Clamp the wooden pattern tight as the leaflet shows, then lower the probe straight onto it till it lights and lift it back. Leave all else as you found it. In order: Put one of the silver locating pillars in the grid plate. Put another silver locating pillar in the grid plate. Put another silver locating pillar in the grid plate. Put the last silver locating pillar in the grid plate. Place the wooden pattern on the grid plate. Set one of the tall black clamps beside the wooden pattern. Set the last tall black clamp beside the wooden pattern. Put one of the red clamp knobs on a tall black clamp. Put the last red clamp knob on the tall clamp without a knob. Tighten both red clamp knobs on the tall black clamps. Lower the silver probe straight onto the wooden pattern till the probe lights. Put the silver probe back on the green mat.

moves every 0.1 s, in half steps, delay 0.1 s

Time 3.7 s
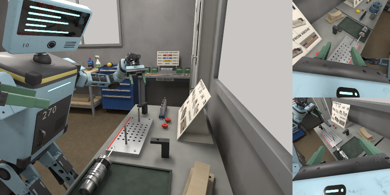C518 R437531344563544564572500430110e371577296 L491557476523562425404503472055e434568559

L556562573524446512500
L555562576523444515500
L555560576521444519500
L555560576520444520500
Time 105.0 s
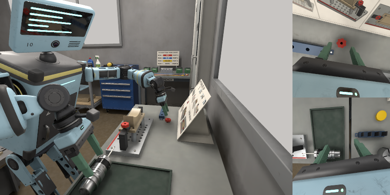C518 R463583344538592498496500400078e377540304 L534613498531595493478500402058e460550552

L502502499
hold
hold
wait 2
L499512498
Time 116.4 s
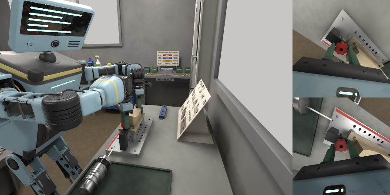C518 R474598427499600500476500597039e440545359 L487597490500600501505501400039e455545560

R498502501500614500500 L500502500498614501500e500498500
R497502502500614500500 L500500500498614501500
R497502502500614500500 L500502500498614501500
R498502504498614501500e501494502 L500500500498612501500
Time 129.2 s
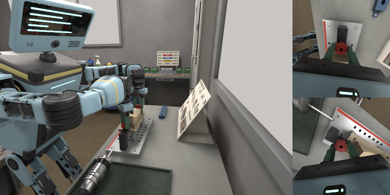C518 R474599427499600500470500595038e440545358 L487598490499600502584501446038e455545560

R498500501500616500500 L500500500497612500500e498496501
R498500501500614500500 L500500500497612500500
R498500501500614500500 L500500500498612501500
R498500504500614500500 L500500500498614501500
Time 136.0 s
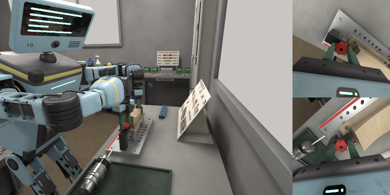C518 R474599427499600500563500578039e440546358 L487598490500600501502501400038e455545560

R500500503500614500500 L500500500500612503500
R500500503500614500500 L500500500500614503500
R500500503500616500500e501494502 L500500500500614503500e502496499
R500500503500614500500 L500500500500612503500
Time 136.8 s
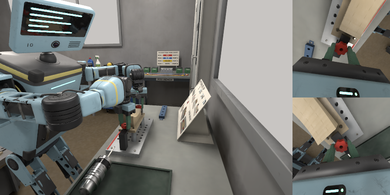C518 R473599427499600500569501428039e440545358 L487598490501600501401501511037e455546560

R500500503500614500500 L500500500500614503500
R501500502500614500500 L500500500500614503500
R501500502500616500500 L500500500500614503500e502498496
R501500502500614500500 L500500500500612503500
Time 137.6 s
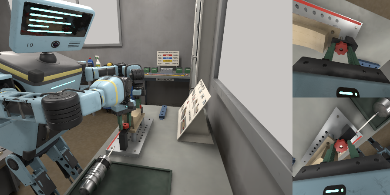C518 R473599427499600500418500442039e440545358 L487599490500600500524499597037e454546560

R501500502500592500500 L500500500501592502500
R501500502500546500500 L500500500501548502500
R501500502500512500500
hold
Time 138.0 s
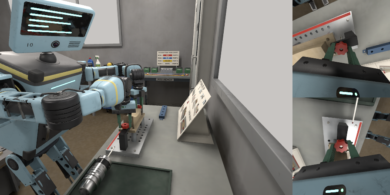C518 R474599427499600500400499491039e440545358 L487599490500600500570500572037e454546560

hold
R501500502500500500514 L500500500501500502514
R501500502500500500513
hold
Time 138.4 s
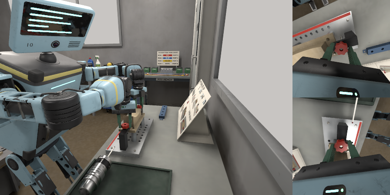C518 R474599427499600500400499492053e440545358 L487599490500600501570500571051e455546560

hold
R499500498500476500500 L498500501500478500500
R499500498500430500500 L498500501500432500500
R500500500500396500500 L500500500502396499500e500494500
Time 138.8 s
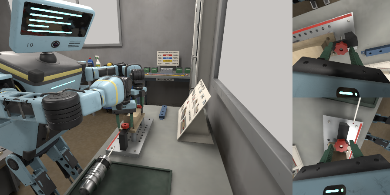C518 R474599427499600500402499478052e440545358 L487599490500600501560500580051e455546560

R500500500500386500500 L500500500503384500500
R500500500500384500500 L500500500500382500500
R500502500500384500500 L500500500500382500500
R500500500500384500500 L500500500500382500500e500496500
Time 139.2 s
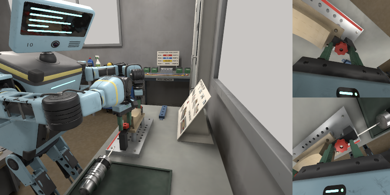C518 R474599427499600500453500412052e440545358 L487599490500600501477499597051e455546560

R500500500500384500500 L500500500500384500500
R500500500500382500500 L500500500502384499500
R500500500500382500500 L500500500502382499500
R500500500500384500500e499494498 L500500500500382500500
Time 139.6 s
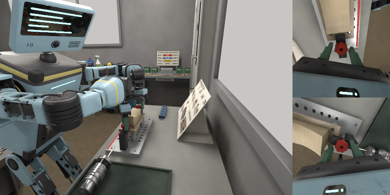C518 R474599427499600500538500408052e440546359 L487599490500600501410499544051e455545560

R500500500500384500500 L500500500500382500500
R500498500501384502500 L500500500500382500500e500494500
R500500500501384502500 L500500500500382500500
R500500500502382499500 L500498500502382499500
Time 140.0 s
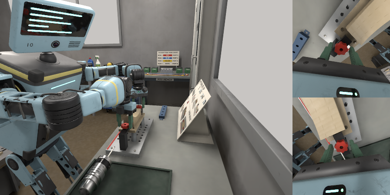C518 R474599427499600500595501470052e440545359 L487599490500600501409500459051e455545560

R500500500502382499500 L500500500503382500500
R500500500500384500500 L500502500500384500500e498496501
R500500500500384500500 L500500500500384500500
R500500500500384500500 L500498500500384500500
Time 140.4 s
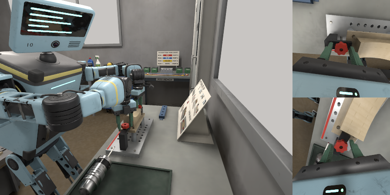C518 R474599427499600500577500564052e440545358 L487598490500600501486501401051e454545560

R500502500500384500500 L500502500500384500500
R500500500500384500500 L500500500503382500500
R500500500500384500500 L500500500503382500500e502494499
R500500500500406500460 L500500500500404500460
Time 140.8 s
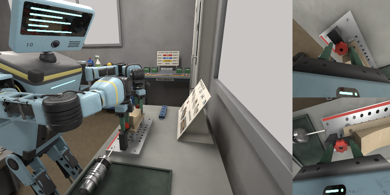C518 R474599427499600500500500600052e440546358 L487599490500600501567501426051e455545560

R500498500500450500460 L500500500500450500460
R500498500500486500460 L500500500500486500460
R500498503500500500490 L500500500500500500490
R500498503500522500490 L500500500500522500490
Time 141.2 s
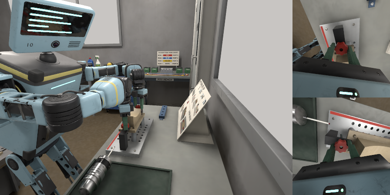C518 R473599427499600500479500598039e440546358 L487599490500600501582501443038e455545560

R500498503500566500490 L500500500500566500490
R501498502500600500500 L500500500500600500500
R501498502500610500500e500492500 L500500500500612500500e500496500
R501498502500614500500 L500500500498614501500
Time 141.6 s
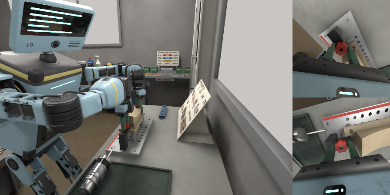C518 R473599427499600500540500592039e440546358 L487599490500600501531501405038e455545560

R501498502500614500500 L500500500498612501500
R501498502500614500500 L500500500498612501500
R501498502500612500500 L500500500498612501500e500498500
R501498502500614500500 L500500500498614501500
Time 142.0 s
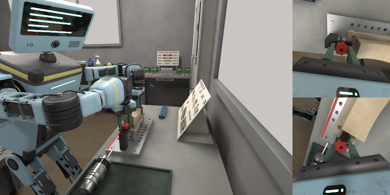C518 R473599427499600500595501531039e440546358 L487599490500600502449501414038e455545560

R500498503500612500500 L500500500498612501500
R500498503500612500500 L500500500498612501500
R500498503500614500500 L500500500498612501500e498496501
R500498503500614500500 L500500500497612502500
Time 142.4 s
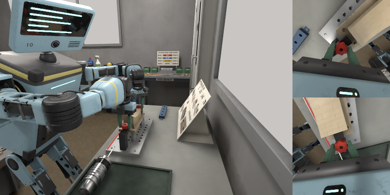C518 R474599427499600500586501450039e440546358 L487599490501600502402501481038e455545560

R500498503498612501500 L500500500498612504500
R500498503498612501500 L500500500500612503500
R500498503500612500500e500492500 L500500500500612503500e502498499
R500498503500612500500 L500500500500612503500
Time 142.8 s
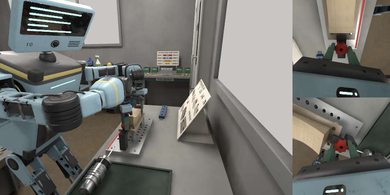C518 R474600427499600500520500402039e440545358 L487599490501600501421500561038e454545560

R500498503500612500500 L500500500500612503500
R500498503500614500500 L500500500500612503500
R500498503500614500500 L500500500500612503500e502496499
R500498503500608500500 L500500500501608502500
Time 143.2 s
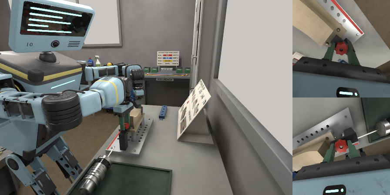C518 R474600427499600500440500420039e440545358 L487599490500600501494499600038e454546560

R500498503500596500500 L500500500500596500500
R500498503500588500500 L500500500500588500500
R501498502500588500500 L500500500498586501500
R500498500500572500500 L500500500498572501500e500496500
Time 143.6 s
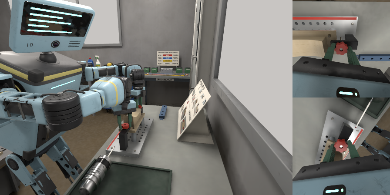C518 R473599427499600500406499467039e440545358 L487599490500600501550499587038e455546560

R500500500500538500500 L500500500500540500500
hold
hold
R500500500500504500514 L500500500500502500514
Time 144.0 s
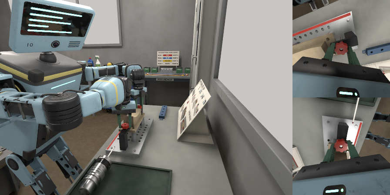C518 R473599427499600500401499488038e440545359 L487599490500600501569499573038e455545559

R500496500500502500500 L500496500500498500513
R498478501500500500500e500482500 L500476500501496502500
R498458497500496500536e499470498 L501456502501490502500
R493454483497478500500 L501450509502464503500
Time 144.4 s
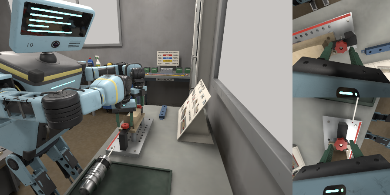C518 R473595427499600500401499487066e440542358 L487594490499600502565500576051e455544559

R487458465494456499500 L504454519502436506500
R482476449493440498500 L506468528503424508500
R480494438492434496500 L506478532504424509500
R478506437491430494500 L508486534501424509500e484492519
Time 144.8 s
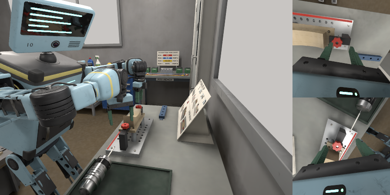C518 R470589417502600496414500449088e436539350 L488586495493600502518500598051e454541561

R479508441491428494500 L508492534500422510500e483492520
R481510447492430493500 L508496531499422508500
R485512449494430492500 L508498531499424508500
R486512451494428492500 L510496530499424508500
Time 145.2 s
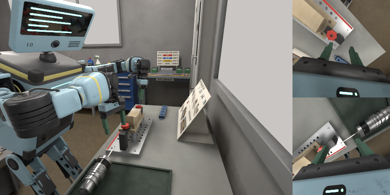C518 R466591406510599494447500415088e431539341 L490585502488599496467500594051e451540564

R483510453497428492500 L510496527496422508500
R483510453499428491500 L510498527495422506500
R484510455499430491500e443506443 L510498527494424505500
R483510453499430491500 L510498527494422505500
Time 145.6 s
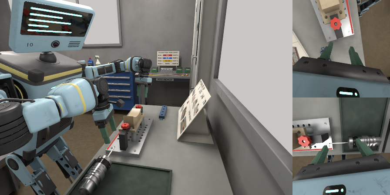C518 R462594394519598501506500400088e418542325 L493585509489598484416500554051e444542571

R481510454501428492500 L511498529492422503500
R481512454502428493500 L513498528492424503500
R480512453502428493500 L514496529491424501500e463494527
R477514452504428492500 L515498531493422500500e461496528
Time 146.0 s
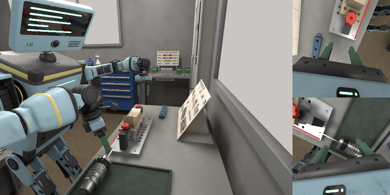C518 R458596385521597513551500414088e406545316 L495584514498597475400499506051e438542576

R476516451505428494500e424512464 L515498534493422498500e463502527
R474526447506428495500e430510472 L515498534493424498500
R476528451506432495500 L517492537492424496500
R479542468506446498500 L516504543493422498500
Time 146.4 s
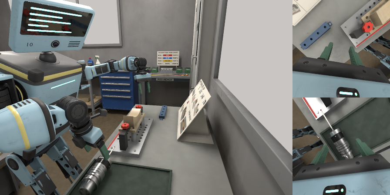C518 R452602373514595529591500458088e387548307 L499584523517595474418500443051e428543583

R491532484504462499500 L519496546494424495500
R496524495503478500500 L519498546495430494500
R500512500 L516498543498438494500
R500504500500498500500 L509498526498464497500
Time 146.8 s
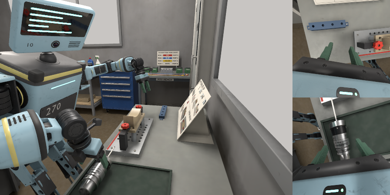C518 R450607371508594534597500475088e385551306 L502583531532593483453500412051e423544585

L501498509500488500500
hold
hold
hold
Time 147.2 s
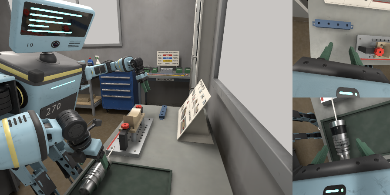C518 R450607371508594534597500476088e385551306 L503583533534593486463500407051e422544586

R499516506
R500534510499500498500
R501546514
R501550514
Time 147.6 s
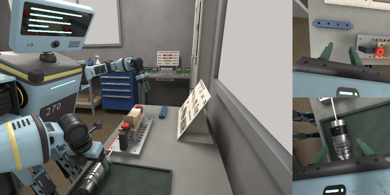C518 R450613373509594533597500476088e387553307 L503583533534593486463500407051e422544586

R503554515500498500500
R505550514
R503540510500500500500e512510506
R501528509
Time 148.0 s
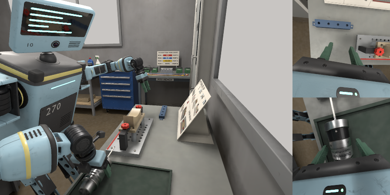C518 R451623376508594533597500477088e389557308 L503583533534593486463500407051e422544586

R502514503
hold
hold
R498498501500500500460
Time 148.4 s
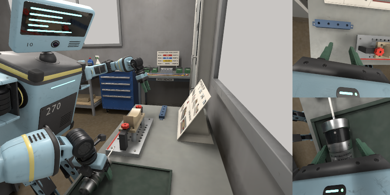C518 R451626376508594533597500476088e390558309 L503583533534593486463500407051e422544586

R498500501500500500460
R500500500500500500460
R500500500500500500460
R502500499500500500460
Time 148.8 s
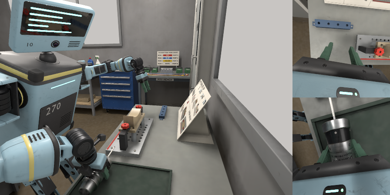C518 R451625377508594533597500476063e390558309 L503583533534593486463500407051e422544586

R502500499500500500490
R502500499500500500490
R502500499500500500490
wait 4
R500480500
R500460500499498498500
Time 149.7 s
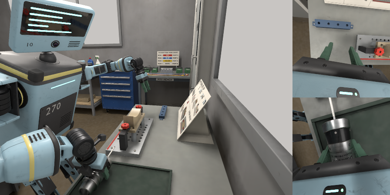C518 R451625376508594533597500476063e390558309 L503583533534593486463500407051e422544586

R500428510492486499500
R497402520486474501500
R498400534480464500500
R499412543474458499500e574456533
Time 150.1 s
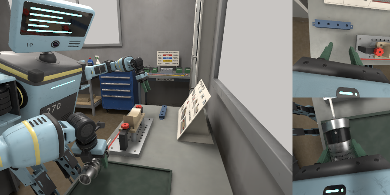C518 R450610380502597525600499494063e397552311 L503582533534593486463500407051e422543586

R499422546472454498500e580454541
R499428543473454497500e573454546
R501430542475456493500e564454547
R501434542476456491500e559452551
